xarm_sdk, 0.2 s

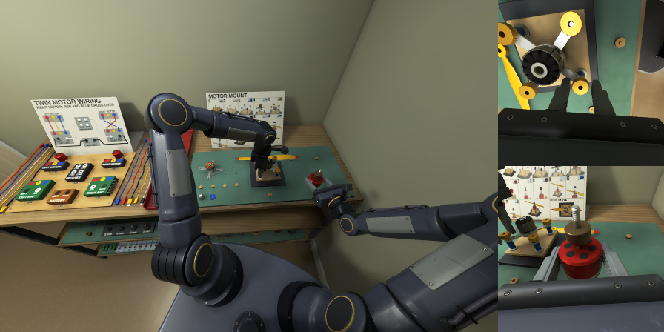R 504 -100 132, 78 57 -26, 59 -81 0, 57. L 490 133 101, 0 0 -100, -98 -21 0, 31. Base. Head 20 52. Camera 44 26 715, 58 21 -79, 35 -94 0
right.set_servo_cartesian([503.9, -99.8, 132.2, -179.8, -74.9, 35.9])
right.set_gripper_position(443)
left.set_servo_cartesian([489.6, 132.7, 101.5, 179.9, 0.2, -78.2])
left.set_gripper_position(243)
base.move(0.0, 0.0, 0.0)
head.move(20.2, 51.7)

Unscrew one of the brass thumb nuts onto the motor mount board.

right.set_servo_cartesian([503.8, -99.9, 132.6, -179.9, -75.0, 35.9])
right.set_gripper_position(366)
left.set_servo_cartesian([489.7, 132.2, 101.7, 179.9, 0.2, -107.2])
head.move(20.1, 51.6)
